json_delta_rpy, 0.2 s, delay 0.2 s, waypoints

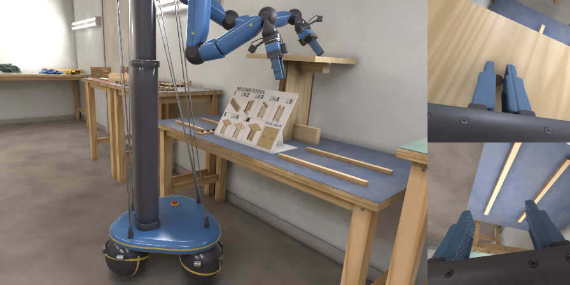R 294 -461 1046, 19 -24 -95, 72 69 -3, 67. L 675 -263 1156, 31 -59 -74, -89 -46 -1, 14. Base. Camera -463 -1422 1089, 43 86 -26, 90 -44 4

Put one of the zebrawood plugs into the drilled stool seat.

{"right": {"position": {"x": 0.9, "y": -0.7, "z": -0.3}, "rotation": {"roll": 0.0, "pitch": 0.2, "yaw": 0.0}}, "left": {"position": {"x": -0.6, "y": 1.2, "z": -17.7}, "rotation": {"roll": 0.4, "pitch": 0.9, "yaw": -1.0}, "grip": 0.00}, "base": {"forward": 0.2, "left": 0.4, "turn_left": 0.0}}
